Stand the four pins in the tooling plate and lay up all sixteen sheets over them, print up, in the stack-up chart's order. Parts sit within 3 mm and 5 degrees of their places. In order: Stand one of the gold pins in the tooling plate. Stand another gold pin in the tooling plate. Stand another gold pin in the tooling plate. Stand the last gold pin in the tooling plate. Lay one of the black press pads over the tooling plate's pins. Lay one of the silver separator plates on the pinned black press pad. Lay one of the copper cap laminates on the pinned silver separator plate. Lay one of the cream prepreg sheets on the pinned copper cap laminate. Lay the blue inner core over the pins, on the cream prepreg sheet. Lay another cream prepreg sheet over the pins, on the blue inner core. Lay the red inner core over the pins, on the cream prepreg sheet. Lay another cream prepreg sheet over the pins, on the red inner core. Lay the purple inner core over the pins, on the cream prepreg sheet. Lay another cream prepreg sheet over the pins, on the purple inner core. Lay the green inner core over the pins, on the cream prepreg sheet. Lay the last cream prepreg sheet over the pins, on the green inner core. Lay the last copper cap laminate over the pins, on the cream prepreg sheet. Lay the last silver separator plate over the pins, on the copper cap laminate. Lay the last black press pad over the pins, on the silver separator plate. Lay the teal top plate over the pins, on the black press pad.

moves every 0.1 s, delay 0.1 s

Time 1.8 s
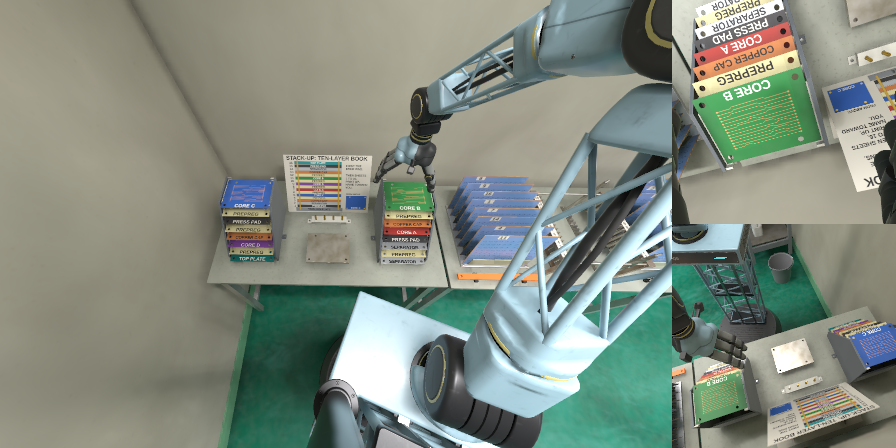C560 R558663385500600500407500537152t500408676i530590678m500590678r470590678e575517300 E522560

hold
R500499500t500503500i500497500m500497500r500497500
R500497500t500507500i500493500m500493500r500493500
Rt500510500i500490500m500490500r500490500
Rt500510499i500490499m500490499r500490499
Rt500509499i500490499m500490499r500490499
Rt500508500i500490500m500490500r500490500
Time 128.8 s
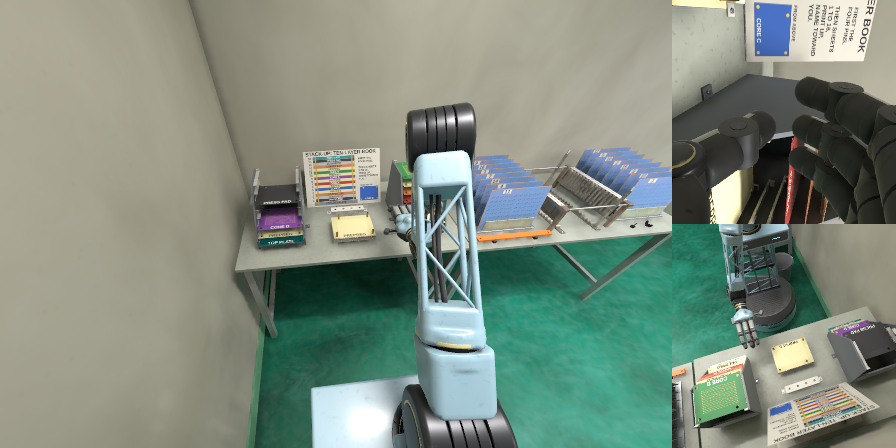C544 R570678455488527596496404527012t500481676i530516678m500517678r470516678e548552359 E494543

R547491519493500500500
R545494520492501499500
R538497520492501498500
R531500518492500499500
R523501514493500499500
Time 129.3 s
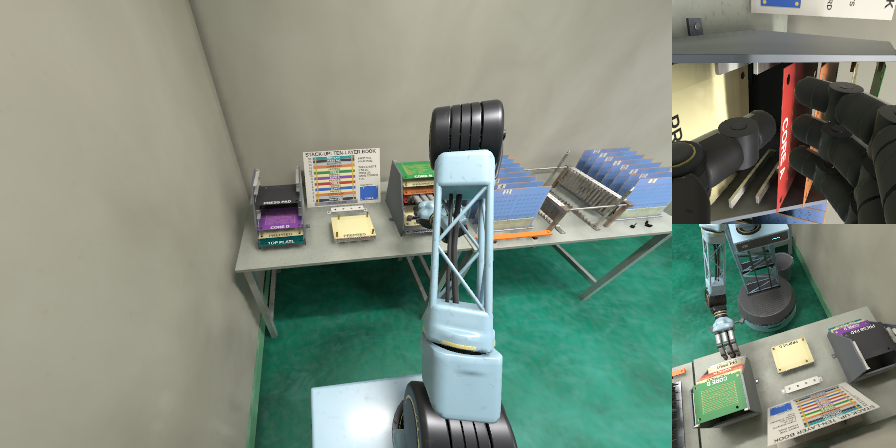C544 R594676466488540591495408540012t500481676i530517678m500517678r470516678e560550357 E494543

R515501509495500499500
R506500505
hold
hold
hold
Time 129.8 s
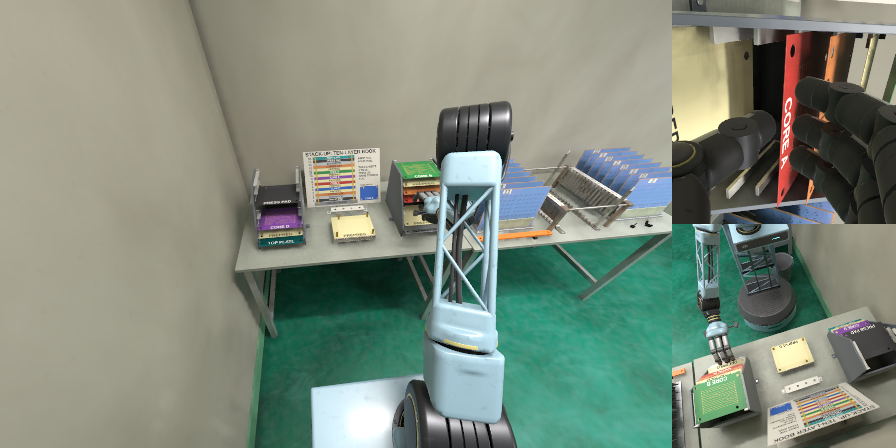C544 R598676469489544589494410544012t500481676i530517678m500517678r470516678e562551357 E494543

R499503506
R499505512500501500500
R497508516
R497508516
R498506514
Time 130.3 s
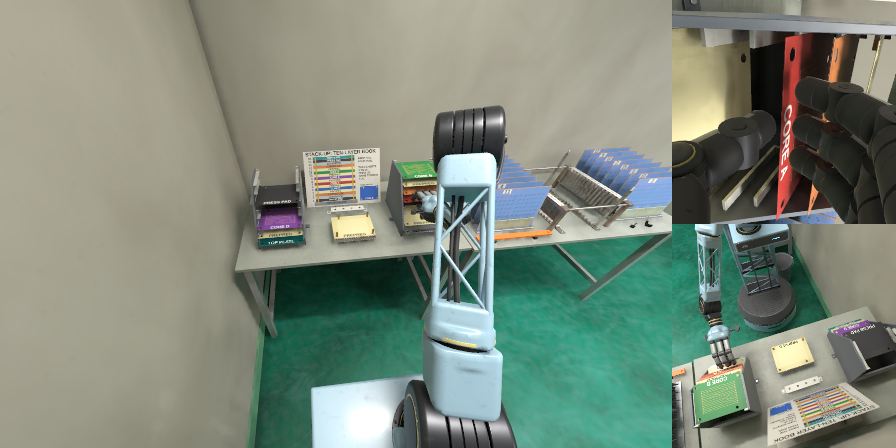C544 R597679475489544589494410544012t500481676i530517678m500517678r470516678e562554360 E494543

R499504511t500503500i500499500m500498500r500498500
R499503507t500506500i500496500m500495500r500495500
R499502504m500495500
Rt500506500i500495500m500495500r500495500
Rt500506500i500495500m500495500r500495500
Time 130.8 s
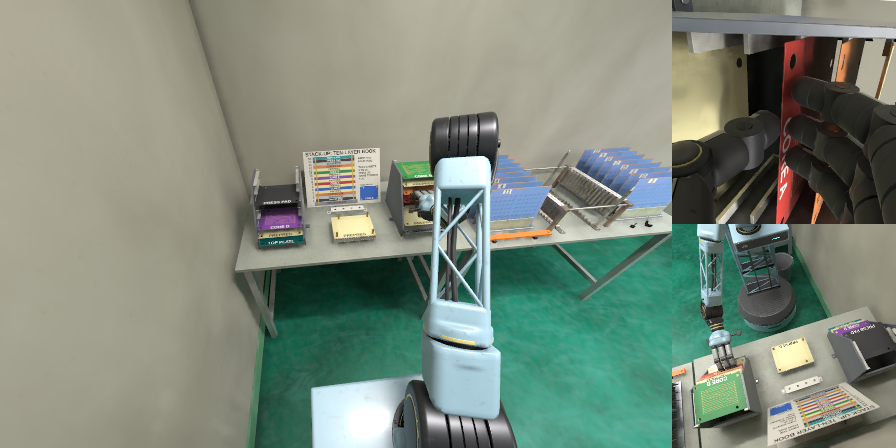C544 R596680478489544589494410544003t500486676i530513678m500513678r470512678e562557362 E494543

Rt500501500m500498500r500500499
Rt500502499i500499500r500498499
Rt500513494i500495498m500493497r500493497
Rt500524487i500489495m500487494r500487495
R500499498t500532482i500484493m500482492r500483493
R501497491502500501500i500485493
R502494481506500501500e500497497
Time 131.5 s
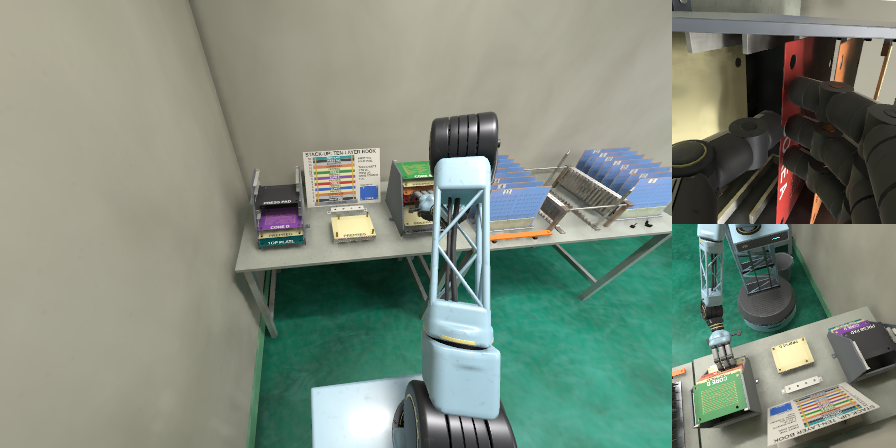C544 R597680478490544589494410543000t500489676i530510678m500510678r470510678e562557362 E494543

R504488471510500502500t500529483e502496496
R504482465514500502500e507494494
R506476459516500502500
R506474455516500502500
R506475451513500502500
